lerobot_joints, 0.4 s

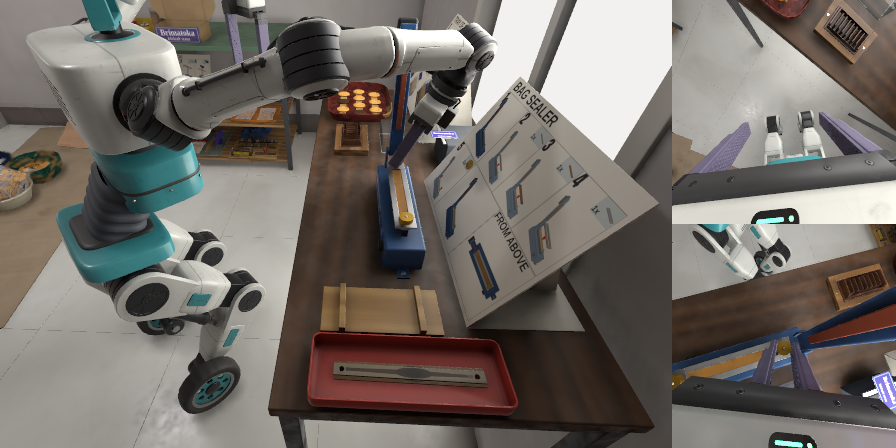R joints -43 125 26 62 -38 95 -119, 447 -458 102, -14 36 -92, 94 35 0, 26. L joints 127 13 -92 90 -54 97 -102, 373 6 210, 0 0 -100, 0 -100 0, 128. Torso joints 214. Base. Camera -115 -870 504, 51 55 -66, 74 -67 1
{"right_j1.pos": -42.9, "right_j2.pos": 125.1, "right_j3.pos": 26.5, "right_j4.pos": 62.4, "right_j5.pos": -37.9, "right_j6.pos": 95.3, "right_j7.pos": -119.4, "right_grip.pos": 20, "left_j1.pos": 126.8, "left_j2.pos": 13.3, "left_j3.pos": -91.6, "left_j4.pos": 89.6, "left_j5.pos": -54.1, "left_j6.pos": 96.8, "left_j7.pos": -102.0, "left_grip.pos": 100, "t1.pos": 213.6, "forward.pos": 0.0, "left.pos": 0.0, "turn_left.pos": 0.0}

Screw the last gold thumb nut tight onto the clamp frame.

{"right_j1.pos": -12.0, "right_j2.pos": 112.8, "right_j3.pos": 7.4, "right_j4.pos": 87.0, "right_j5.pos": -47.5, "right_j6.pos": 74.8, "right_j7.pos": -61.9, "right_grip.pos": 13, "left_j1.pos": 126.8, "left_j2.pos": 13.2, "left_j3.pos": -91.6, "left_j4.pos": 89.5, "left_j5.pos": -54.1, "left_j6.pos": 96.9, "left_j7.pos": -102.0, "left_grip.pos": 100, "t1.pos": 213.5, "forward.pos": -0.1, "left.pos": 0.0, "turn_left.pos": 0.0}
